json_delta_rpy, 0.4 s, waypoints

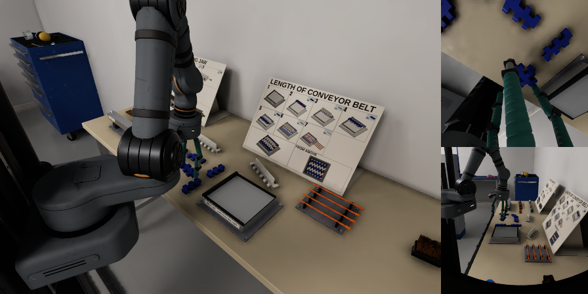R 320 208 62, -13 0 -99, 97 20 -13, 89. Base. Camera 188 -461 589, 31 78 -55, 93 -38 -1

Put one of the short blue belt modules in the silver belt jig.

{"arm": {"position": {"x": 76.4, "y": -64.4, "z": 23.2}, "rotation": {"roll": 0.5, "pitch": -0.3, "yaw": 5.8}, "grip": 0.67}, "base": {"forward": 0.0, "left": 0.1, "turn_left": 0.0}}
